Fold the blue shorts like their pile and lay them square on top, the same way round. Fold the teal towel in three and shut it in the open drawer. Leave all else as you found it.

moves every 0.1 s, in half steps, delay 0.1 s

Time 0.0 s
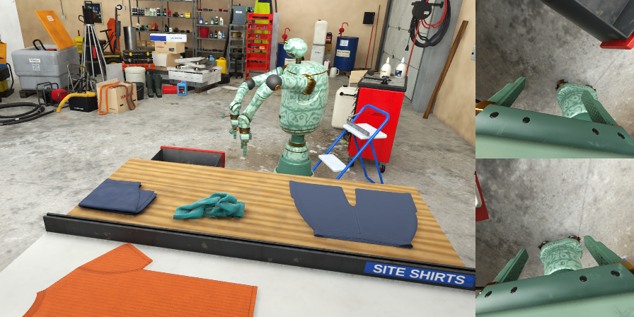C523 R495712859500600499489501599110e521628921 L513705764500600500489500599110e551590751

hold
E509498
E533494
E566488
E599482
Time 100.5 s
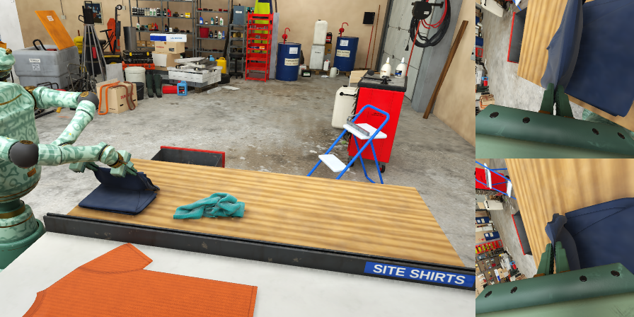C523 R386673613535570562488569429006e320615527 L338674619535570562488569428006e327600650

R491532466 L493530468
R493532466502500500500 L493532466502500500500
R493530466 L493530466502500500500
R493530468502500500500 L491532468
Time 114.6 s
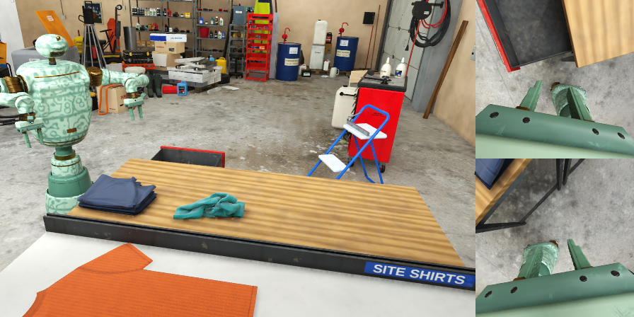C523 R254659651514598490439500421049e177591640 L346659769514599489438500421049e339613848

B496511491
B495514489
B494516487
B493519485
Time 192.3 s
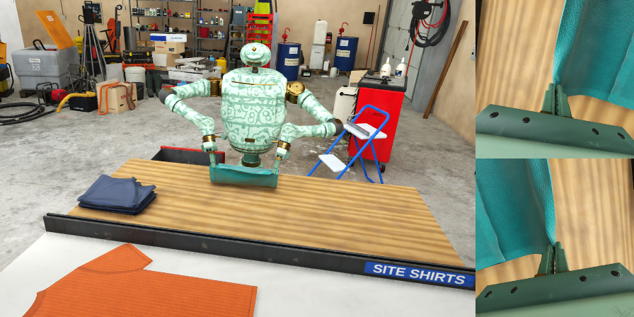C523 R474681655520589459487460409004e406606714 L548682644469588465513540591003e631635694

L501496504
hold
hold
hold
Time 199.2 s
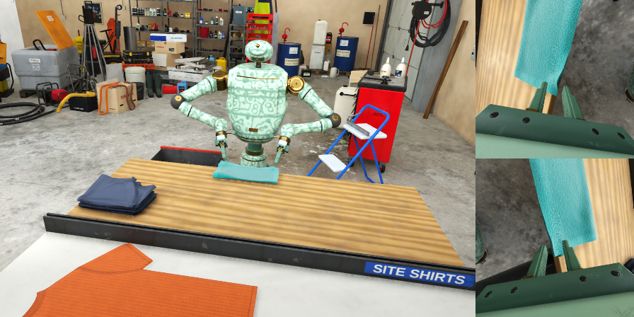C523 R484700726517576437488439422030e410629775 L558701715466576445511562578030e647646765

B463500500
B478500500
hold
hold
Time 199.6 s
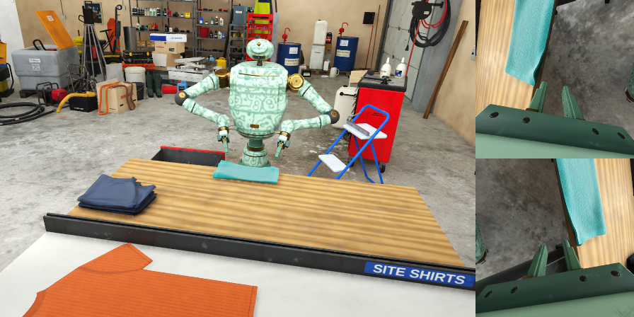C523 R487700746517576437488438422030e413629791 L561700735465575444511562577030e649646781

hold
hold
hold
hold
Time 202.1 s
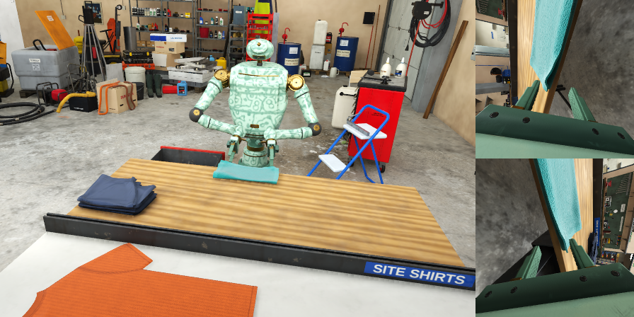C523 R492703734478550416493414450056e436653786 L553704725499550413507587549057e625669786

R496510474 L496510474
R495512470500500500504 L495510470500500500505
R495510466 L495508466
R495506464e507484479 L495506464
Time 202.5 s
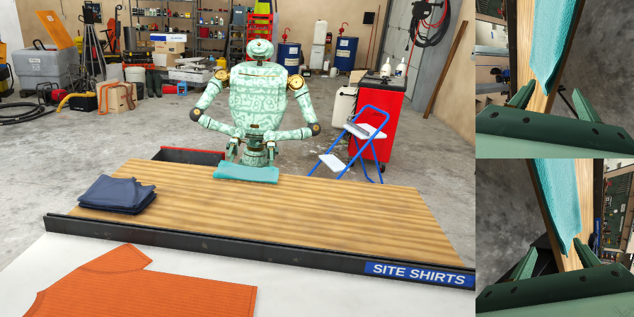C523 R491705729478550416493414450071e437652784 L553706720499549413507587549072e624668783

R496504460 L496504460e492488471
R496502458 L496502458
R494502462 L494500462
R495502470500500500494 L495502470502502500493
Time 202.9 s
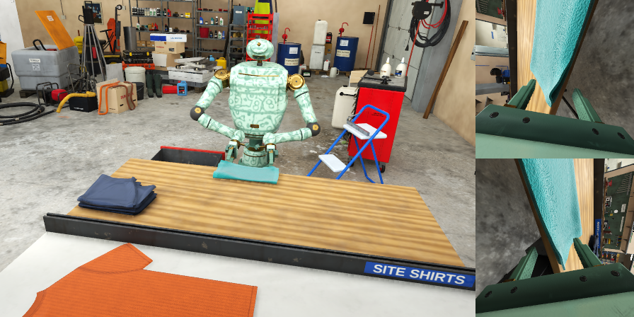C523 R490707720477550416493414450071e438648780 L552707711499549413507587549072e621666778

R497508482 L497508482
R499514494500500500495 L501514494500500500493
R500524502 L500524500
R501530504 L500530502
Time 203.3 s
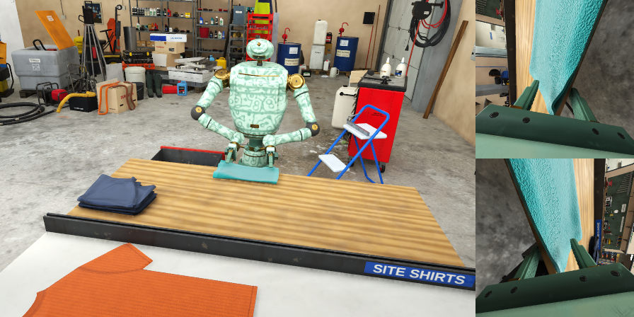C523 R489708716477550416493413450060e440648778 L551709707499550413508586550061e620666776

R500528502 L500528502
R500522502 L501522504
R500512502 L501514504
R500504502500498500497 L500506502500500500497
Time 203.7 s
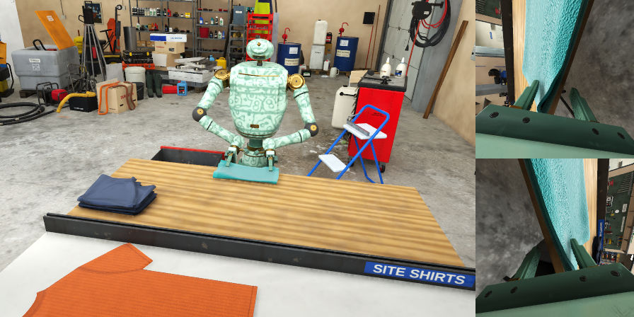C523 R489714716477550416493413450060e442650779 L551715707499550413507587550061e618667777

R500502502
hold
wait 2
R500504502 L500504502
R501506504502500500496 L501506504502500500496
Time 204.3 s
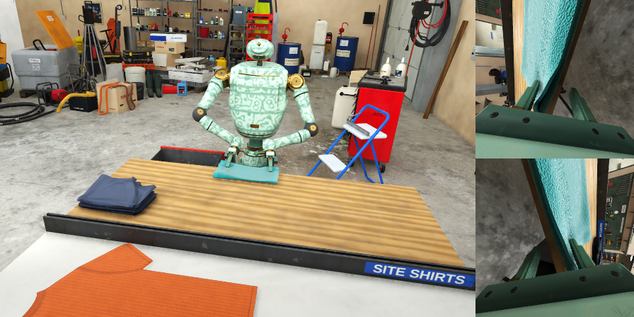C523 R489715716478549416493413451058e442650779 L551715707499549413507587549058e618667777

R501504504 L501504504
R501502506502500500495 L501502506502500500495
R501502506e501498496
R499502506502500500495 L501502506502500500495
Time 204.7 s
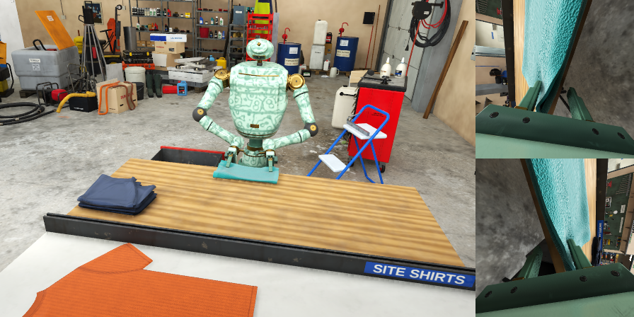C523 R489714716478549416493413451051e442650779 L551715707499549413507587549051e618667777

R499500506 L501500506
R499502506504500499495 L501502506504500499495
R501502506 L501502506
R501502506504502499495 L501502506502500500495
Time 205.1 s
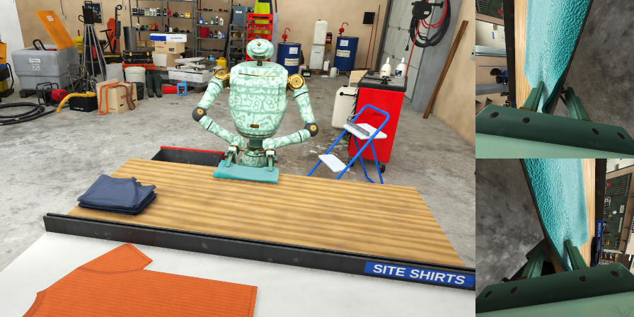C523 R489713717478549415493413452043e441650779 L551714708499549413507587548043e618667777

hold
R501502506502500500495 L501502506504500499495
R501500506 L501500506
R499502506504500499495 L501502506504500499495
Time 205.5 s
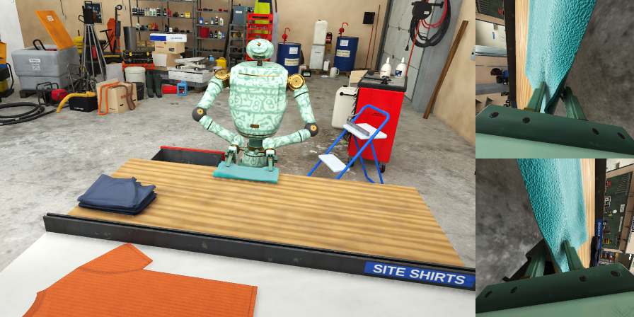C523 R489713717477548415493413452035e441650779 L551713709499548413507587548035e619667777

R499500504 L503502506
R501502504504500499495 L503502506502500500495
R501500504 L501500504
R501500506502500500495 L501500504502500500495
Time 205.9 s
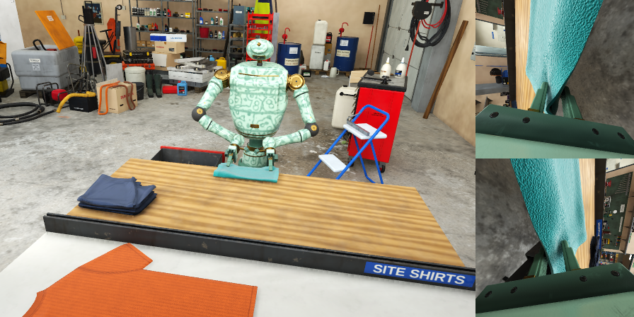C523 R489712718478549416493413451027e441650779 L551712709499549413507587548028e619667778

R501498506 L501498506
R501498506502500500494 L501500506504500499495
R501498506 L501498504
R499498506504500499490 L501498504502500500490
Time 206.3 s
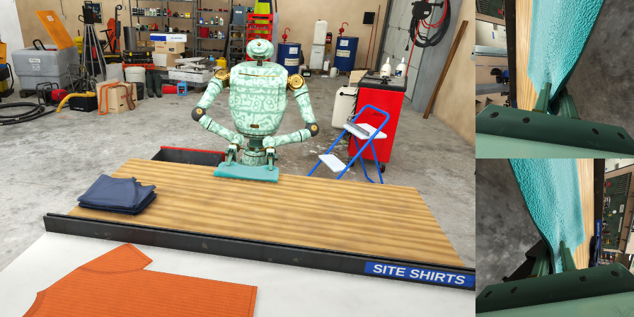C523 R490711718478548415493413452020e440650780 L551712710499549413507587549020e620667778

R499494504504500499490 L501492504502500500490
R499494504504500499493 L501494504502502500495
R500496502502500500493 L502494502502500500495
R500498500500500500495 L502498502e503494493
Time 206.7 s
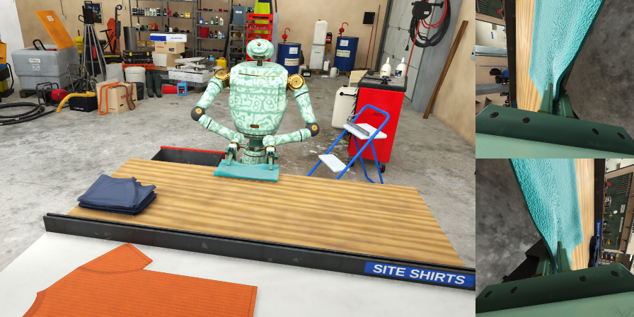C523 R490709719478550416493413451010e439649780 L551710710498549413507587549009e620667778

R500498500500500500495 Le501496494
hold
hold
hold
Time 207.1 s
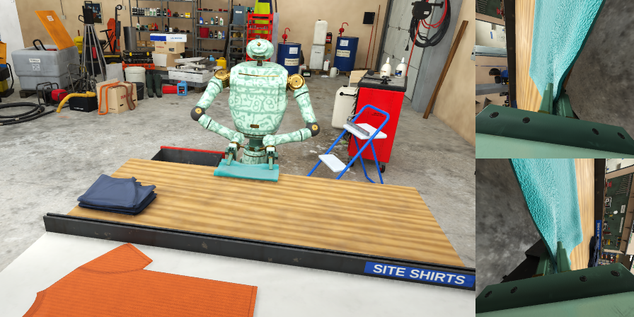C523 R490709719478550416493413451009e439649780 L551710710499550413507587550008e621667777

hold
R498488500504502499500 L500488500504500499500
R498472500508502499500e489480492 L500472498508500499500
R500456498512500498500 L499456496512500498500
R499446496516500498500 L499446496514500498500
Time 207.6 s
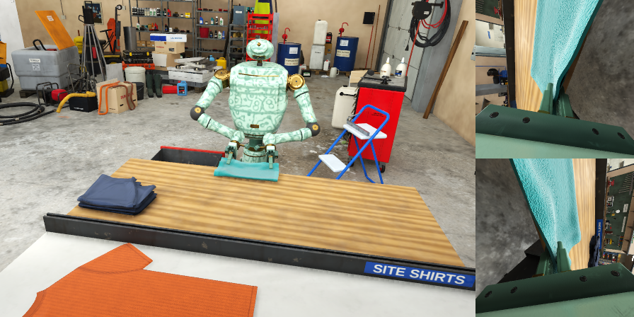C523 R489706719478552417493415448009e438647779 L551707710499552415507585552008e621666777

R497442492518500497500 L499440494518500497500
R498442488522500497500 L498440490522500497500
R498444486524502496500e487454480 L498444488522500499500e488488472
R498444486524502496500e490452477 L498444486522500497500
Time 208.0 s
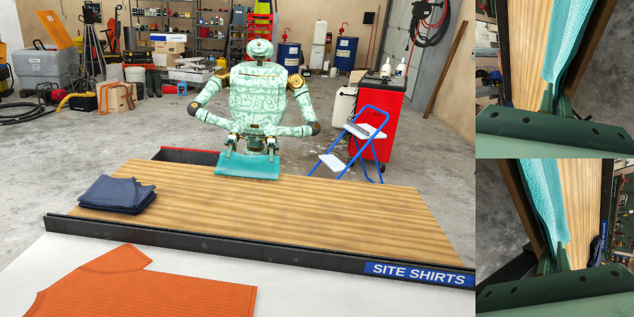C523 R489695718479562425492422438009e434640776 L551695709500563422509578562008e621664774

R498444488524500498500e491454481 L500442488524500496500
R497442490524500498500e493454483 L499440492524500496500
R497440494522500497500e496452484 L499442494522500497500
R499442494522502497500 L499442494522498497500
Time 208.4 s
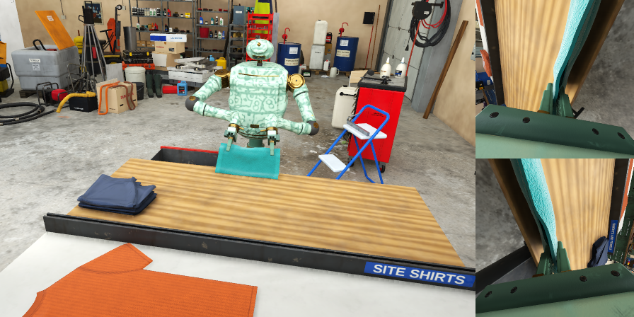C523 R489682715481574436490434426009e432630772 L551683706501575433511566574008e616662768

R499446496522502497500 L499446496522498497500
R499452496520500497500 L500452498520498497500
R498462498516500498500 L500462500516500498500
R498470500512500500500 L500470500510500498500
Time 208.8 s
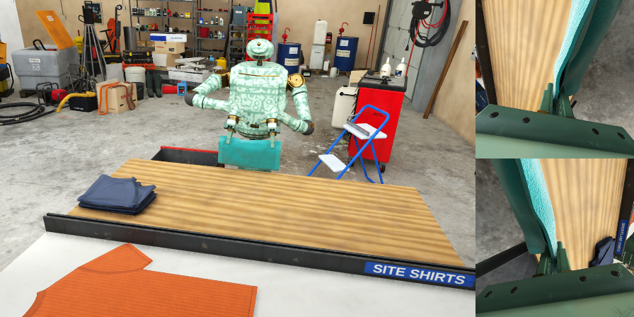C523 R489671714482583447488445417009e431621769 L551672705503583445512554583008e607660763

R500484502 L500484500506500499500
R500492500
L502498500
hold
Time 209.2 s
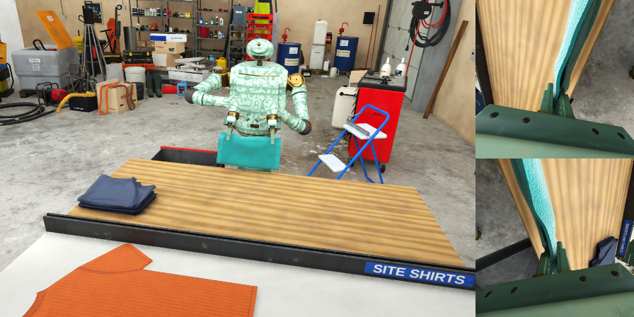C523 R489667714482586452489449415009e432618768 L551668705503586449512550586008e604659761

hold
B499498500
B498493500
B497487500
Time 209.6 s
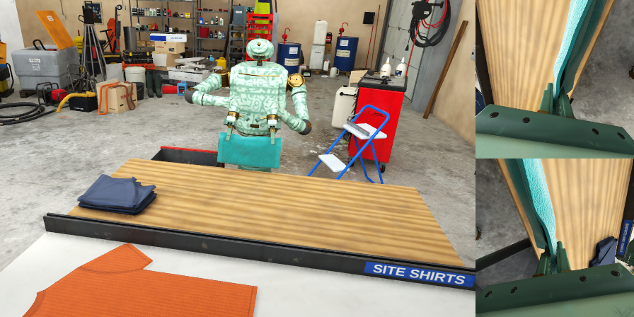C523 R489667714482586452488449415009e431618769 L551668705503586449512550586008e603659761

B495482501
B493476501
B492471501
B490466500
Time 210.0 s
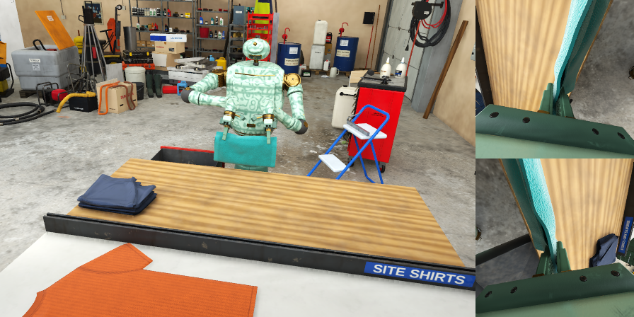C523 R482667717482586452489449415009e425618772 L544668708503586449512550586008e597659764

B489462501
B488457501
B487454501
B486452501
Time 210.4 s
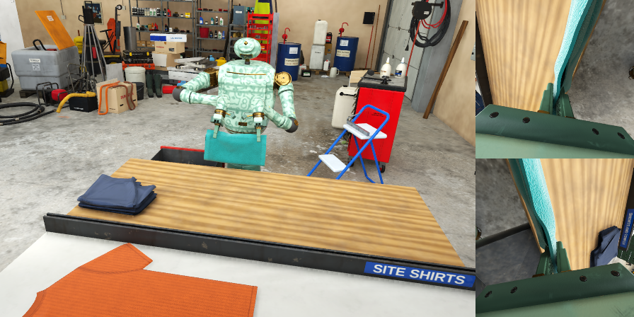C523 R467667724483586451489449415009e410618778 L529668715503586449512550586008e582659771

B486449501
B486447501
B485446501
B485447501
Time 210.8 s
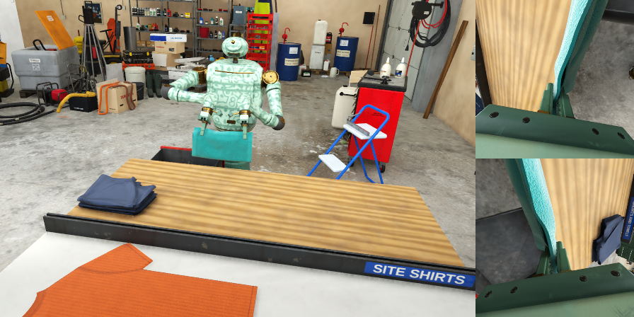C523 R450667731483586451489449415009e390618787 L512668723503586449512550586008e562659781

R502498502502500500500 B485447501
B485447502
B485448501
B486452501
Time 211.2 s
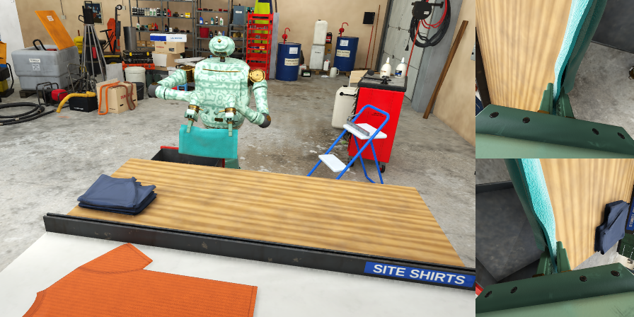C523 R426667742483586452489450414009e369618796 L489668734504586449511550586008e541659790

B487454501
B488458501
R500500500 B489462501
B491466501
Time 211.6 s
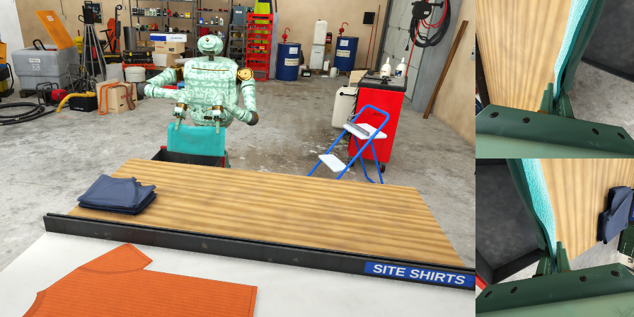C523 R408667750483586452489450414009e350618804 L470668742504586449511550586008e522659799

B492470501
B493476500
B495482500
B497488500
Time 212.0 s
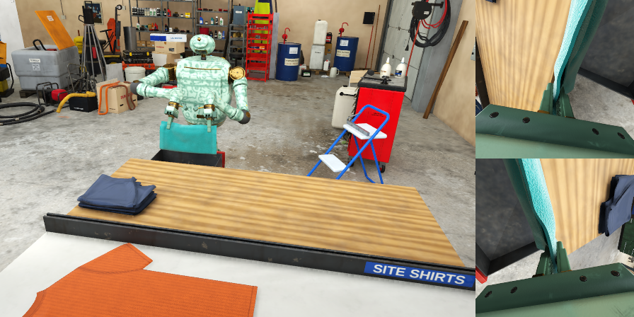C523 R397667755484586451490450414009e338618809 L459668747504586449511550586008e510659804

B498493500
hold
hold
hold
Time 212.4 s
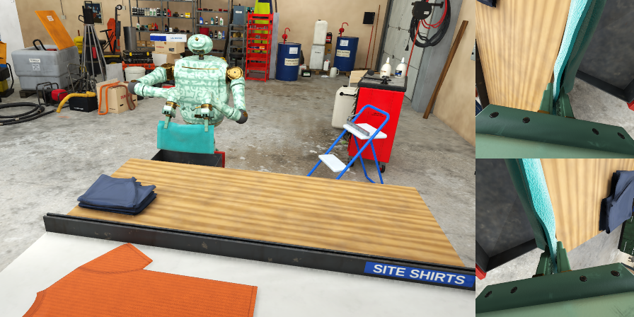C523 R392667757483586452490450414009e335618811 L455668749504586449511550586008e507659806

hold
hold
R500498502500500500500 L500498502500500500500
E500509
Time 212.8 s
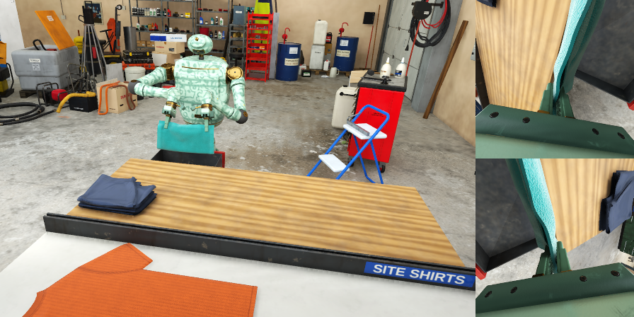C523 R393667757483586451490450414009e335618811 L455668749504586449511550586008e507659806

E500524
L500500500 E500536
E500531
hold
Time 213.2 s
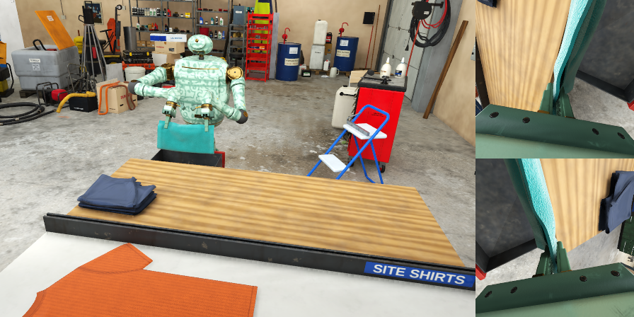C523 R393667757483586451490449415009e335618811 L455668749504586449511550586008e507659806

hold
hold
hold
hold
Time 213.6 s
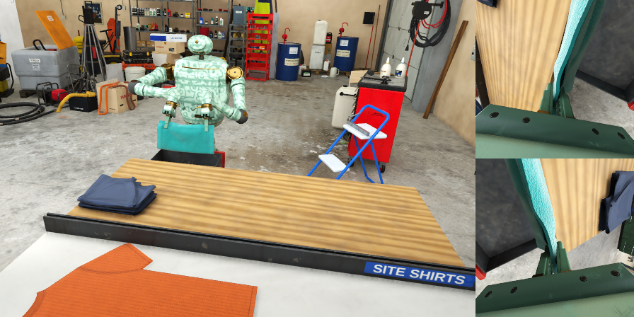C523 R393667757483586451490449414009e335618811 L455668749504586449511550586008e507659806

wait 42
R491508491 L492508489500500500500
R483518478500502500500 L485518476
R475532467498502500500 L477530463498502500500
R473538463 L474538457
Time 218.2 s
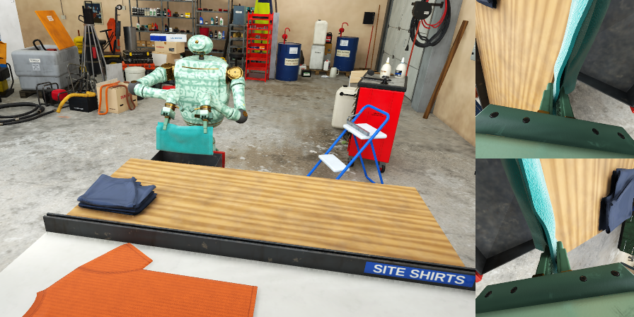C523 R391670754483585451489449415009e334619811 L453670746504586449511551586008e506659805

R475544467498502500500 L476542459496502501500
R480546470496502501500 L481546464
R487552476496502501500 L488550471496502501500
R493554481496500501500 L493552479494502501500
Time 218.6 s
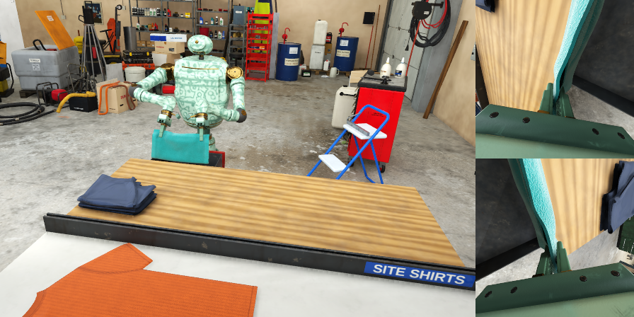C523 R386678747482584450488447416009e335625813 L448679738503585447512552584008e505657803

R496556482496500501500 L498556484494500501500
R498560486494500501500 L500560486494500501500
R498564488494500501500 L500564486494500501500
R499566490494500501500 L501566490494500501500
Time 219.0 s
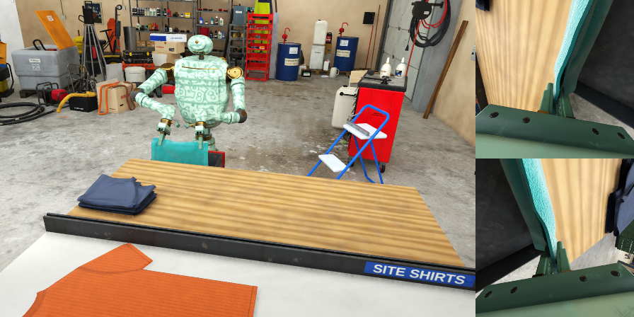C523 R385692743482582447488444418009e337631814 L447692734503582443512556582008e506658804

R499566494494500501500 L501568494494500501500
R500564500 L502566498
R501564504 L500566502
R501564506 L501566506
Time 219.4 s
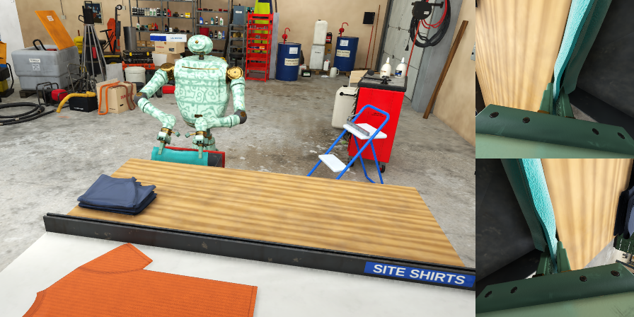C523 R385704741481581444488442419009e341638815 L447705732502581441512558580008e505660806

R502560514500500500500e515522506 L504560514
R503554524502500500500 L505552524502500500500
R506544542506500499500 L507546539506500499500
R508542555508500499500 L507544554508500499500
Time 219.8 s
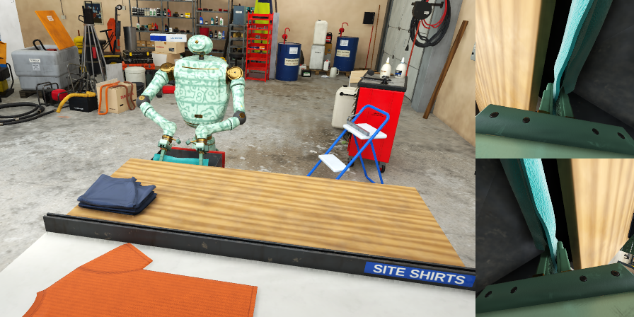C523 R385718745481582445488443419009e344643816 L447719736503582442512557581008e504662809

R508540557508500499500 L508542557506500499500
R507542554508500499500 L509542553506500499500
R506540546506500499500 L508542547508500499500
R505536540506500499500 L507538539
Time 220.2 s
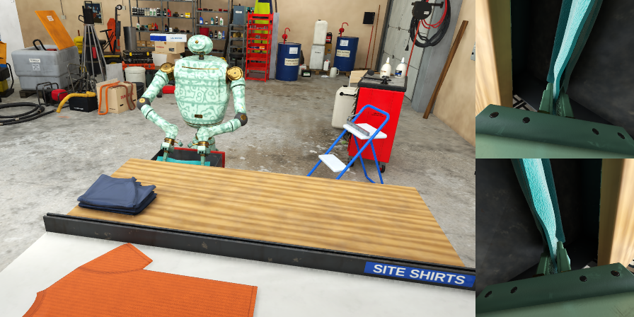C523 R387727756482584449488447416009e343648820 L449728747503584446512553584008e507666815

R505530534506500499500 L504530532504500499500e507504509
R504522526 L503522524504500499500e505502505
R502512514 L502512514
R501504506 L501504506
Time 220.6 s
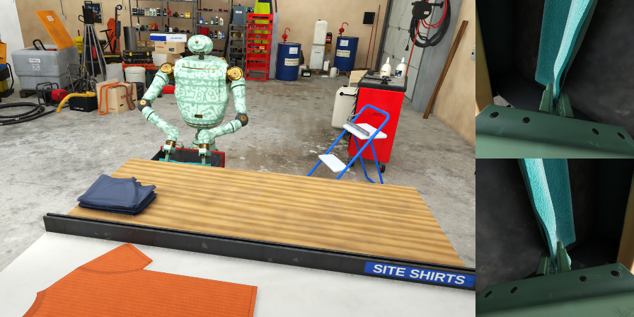C523 R388733762483586451488449415009e344652823 L450734753503586449512551585008e508668817

hold
hold
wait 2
R499504508504500499500 L501504508502500500500
R500510518 L502510518
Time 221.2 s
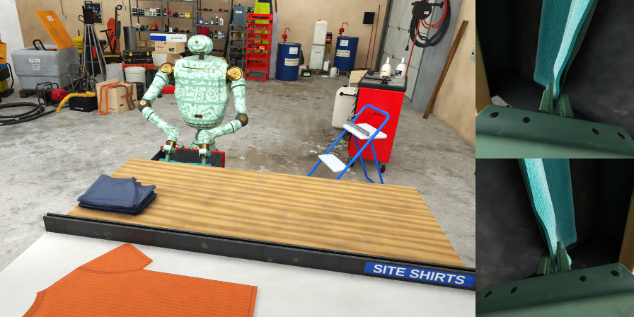C523 R388733762483586451488449415009e344652824 L450734753503586449512551585008e508668818

R504516528504500499500 L506516527504500499500
R504520532504502499500e503506506 L506520531504500499500
R504524532e503508506 L504524532504500499500
R504526528504500499500 L504526530504500499500
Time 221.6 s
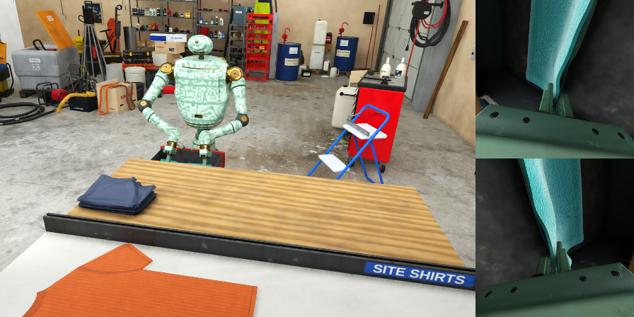C523 R389737768483587453487451414009e344653825 L451738759503587451512549586008e509669820

R504528528 L504528528
R504528526 L505528524500500500500
R503524520500500500500 L504524518
R502516512 L504518514498500500500
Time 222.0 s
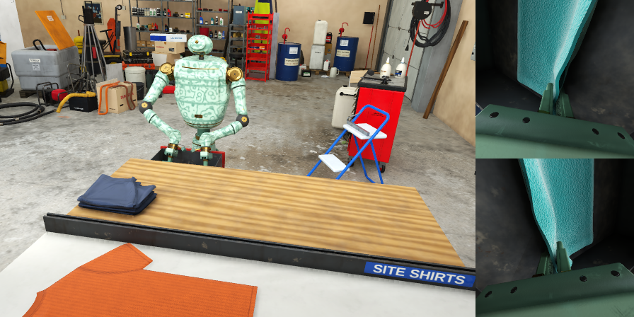C523 R389743773483587454487452413009e345656827 L451744764503587451512548587008e510671823

R499508506500500502500 L501508506
hold
hold
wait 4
R500498502502500500531 L500500502504500497532
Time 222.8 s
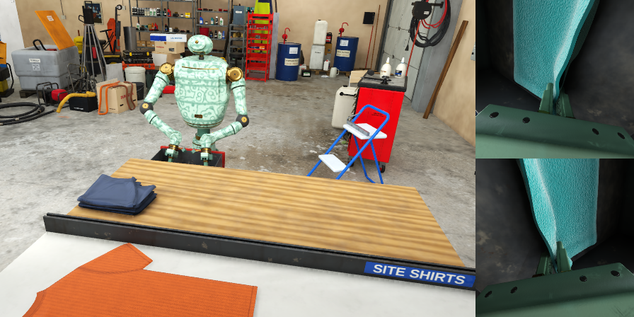C523 R389745774483587453488451414009e346658828 L451745765503587450512549586008e510672825

R501498504504500499500 L501498504
R501498504 L500498502504500499500
hold
hold
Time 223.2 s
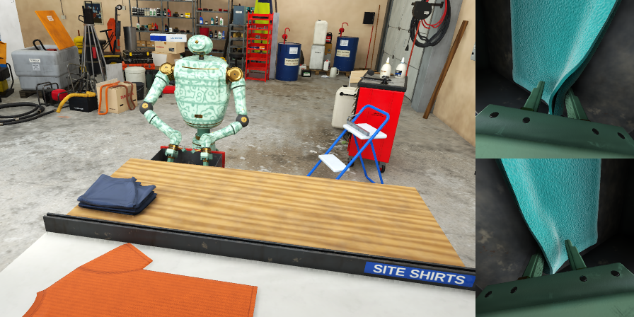C523 R389745775483588455487453413040e345657828 L452745765504588452513547587040e510672824

hold
hold
R501500508508500499500 L501498508506500499500
R502500516516500498504 L502500516514500498504
R503498522522500497500 L503500524522500497500
